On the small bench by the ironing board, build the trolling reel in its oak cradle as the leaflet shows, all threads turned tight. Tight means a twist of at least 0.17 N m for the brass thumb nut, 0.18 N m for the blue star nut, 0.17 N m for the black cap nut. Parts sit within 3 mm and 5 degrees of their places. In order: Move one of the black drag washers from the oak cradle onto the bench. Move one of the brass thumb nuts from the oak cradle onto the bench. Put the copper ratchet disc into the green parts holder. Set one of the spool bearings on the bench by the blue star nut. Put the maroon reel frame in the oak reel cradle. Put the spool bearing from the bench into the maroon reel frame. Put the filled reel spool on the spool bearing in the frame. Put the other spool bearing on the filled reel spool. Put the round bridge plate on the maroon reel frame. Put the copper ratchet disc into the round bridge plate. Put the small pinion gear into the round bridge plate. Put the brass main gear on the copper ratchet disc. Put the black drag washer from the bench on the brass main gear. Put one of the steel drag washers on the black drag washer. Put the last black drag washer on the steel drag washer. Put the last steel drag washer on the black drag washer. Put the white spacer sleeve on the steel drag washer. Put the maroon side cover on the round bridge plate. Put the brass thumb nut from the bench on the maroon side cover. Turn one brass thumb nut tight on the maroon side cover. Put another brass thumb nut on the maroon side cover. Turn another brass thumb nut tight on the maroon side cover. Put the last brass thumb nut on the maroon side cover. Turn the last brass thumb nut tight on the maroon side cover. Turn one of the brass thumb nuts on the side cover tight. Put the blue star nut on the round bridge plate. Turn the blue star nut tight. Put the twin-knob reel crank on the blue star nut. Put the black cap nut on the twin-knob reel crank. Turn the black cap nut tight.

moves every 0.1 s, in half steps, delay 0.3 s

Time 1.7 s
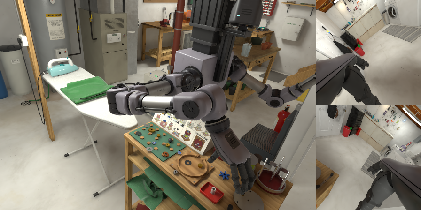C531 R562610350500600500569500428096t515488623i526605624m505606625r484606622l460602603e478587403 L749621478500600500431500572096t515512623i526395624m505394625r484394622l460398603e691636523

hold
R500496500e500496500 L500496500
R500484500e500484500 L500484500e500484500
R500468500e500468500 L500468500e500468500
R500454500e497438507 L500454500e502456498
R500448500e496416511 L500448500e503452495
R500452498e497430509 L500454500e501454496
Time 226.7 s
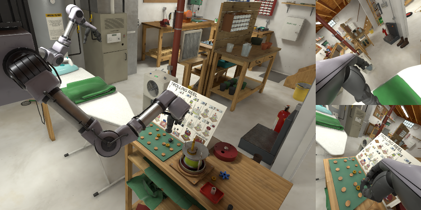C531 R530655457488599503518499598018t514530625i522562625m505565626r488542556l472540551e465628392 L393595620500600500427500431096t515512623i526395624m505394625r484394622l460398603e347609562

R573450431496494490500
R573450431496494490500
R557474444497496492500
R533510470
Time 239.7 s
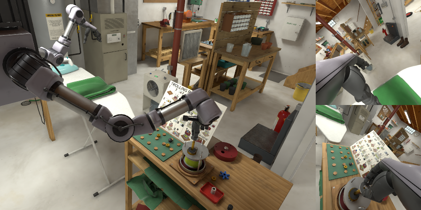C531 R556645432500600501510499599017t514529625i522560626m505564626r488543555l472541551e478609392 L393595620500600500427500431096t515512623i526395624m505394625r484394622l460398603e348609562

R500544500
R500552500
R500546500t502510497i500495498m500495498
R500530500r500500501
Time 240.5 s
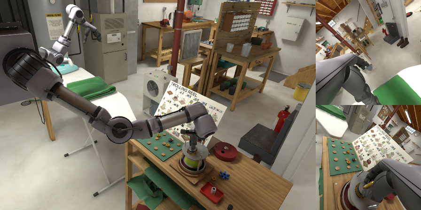C531 R556660432500600502510499599017t514529625i522560626m505563625r488543555l472541551e477613395 L393595620500600500427500431096t515512623i526395624m505394625r484394622l460398603e348609562

Rt500497500r500499505l500499504
Ri500502500r500499504
hold
hold
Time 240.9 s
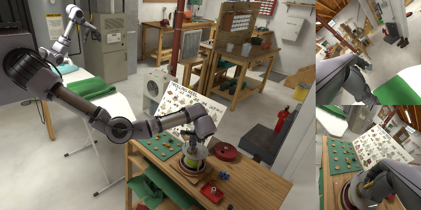C531 R555661432500600501510499599022t515528624i522565625m505566625r489541562l473539557e477613395 L393595620500600500427500431096t515512623i526395624m505394625r484394622l460398603e348609562

hold
R500476500
R500450500
R502424500
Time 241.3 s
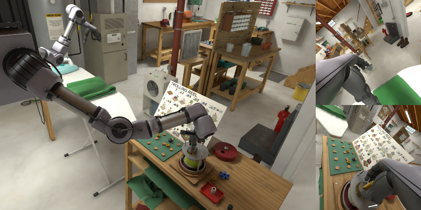C531 R555661432500600501510499599025t515527624i522567625m505567625r489540566l473538559e477613395 L393595620500600500427500431096t515512623i526395624m505394625r484394622l460398603e348609562

R498414500500498500500
R490420500500492500500
R479438497500482502500
R467468498500472502500
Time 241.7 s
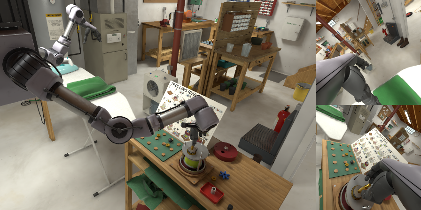C531 R555650432500600501510499599025t515527624i522567625m505567625r489540566l473538559e477611392 L393595620500600500427500431096t515512623i526395624m505394625r484394622l460398603e348609562

R461490499500466500500
R457504499500464500500
R457504497498462502500
R457502497498462502500
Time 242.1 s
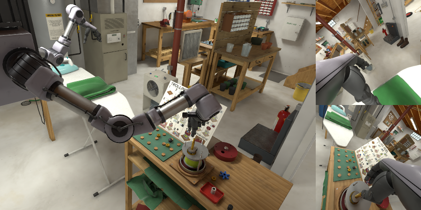C531 R550639432500600501495499600025t515527624i522567625m505567625r489540566l473538559e479608389 L393595620500600500427500431096t515512623i526395624m505394625r484394622l460398603e348609562

R455502500498462502500
R457504497500464500500
R459502499500464500500
R465502498498470502500
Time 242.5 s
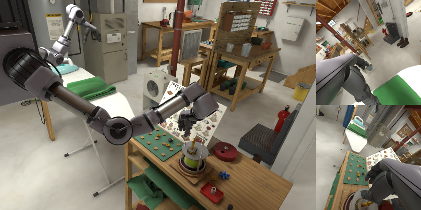C531 R541639432500600500468500595025t515527624i522567625m505567625r489540566l473538559e478609388 L393595620500600500427500431096t515512623i526395624m505394625r484394622l460398603e348609562

R476502500498480502500
R488502500500490502500
R496500499500496500500
hold
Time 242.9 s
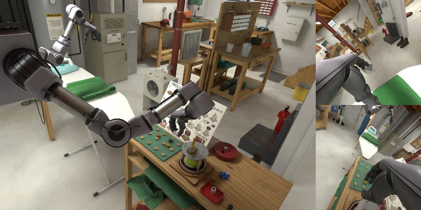C531 R534640431500600499447500585025t515527624i522567625m505567625r489540566l473538559e476610386 L393595620500600500427500431096t515512623i526395624m505394625r484394622l460398603e348609562

hold
B500499500
B502493500
B506483500
B510470500
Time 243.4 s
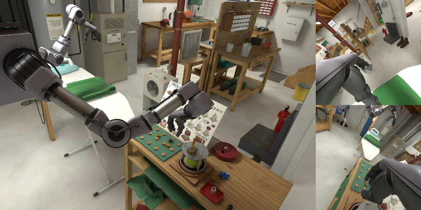C531 R532640431500600499445500583025t515527624i522567625m505567625r489540566l473538559e476611386 L393595620500600500427500431096t515512623i526395624m505394625r484394622l460398603e348609562

B514458500
B517448500
B519442500
B520439501
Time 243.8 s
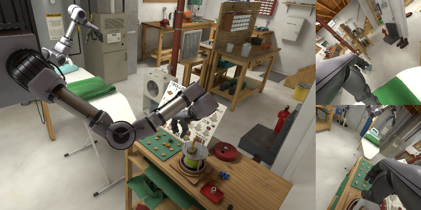C531 R538640428500600499445500583025t515527624i522567625m505567625r489540566l473538559e482611383 L398595617500600500427500431096t515512623i526395624m505394625r484394622l460398603e353609559

B520438501
B520438500
B518444500
B517450500
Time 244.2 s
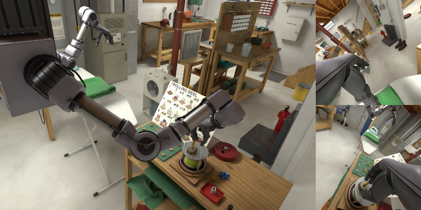C531 R560640417500600499445500583025t515527624i522567625m505567625r489540566l473538559e504611371 L420595605500600500427500431096t515512623i526395624m505394625r484394622l460398603e375609547

B514458500
B510470500
B505483501
R498502502
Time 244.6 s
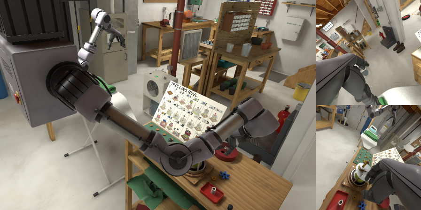C531 R582640404500600499445500583025t515527624i522567625m505567625r489540566l473538559e526611359 L442595593500600500427500431096t515512623i526395624m505394625r484394622l460398603e397609535

hold
hold
hold
hold
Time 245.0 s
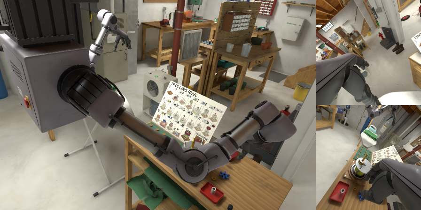C531 R591640400500600499445500583025t515527624i522567625m505567625r489540566l473538559e534611355 L450595588500600500428500431096t515512623i526395624m505394625r484394622l460398603e405609530

R494520499
R490546500
R482574499
R478592500
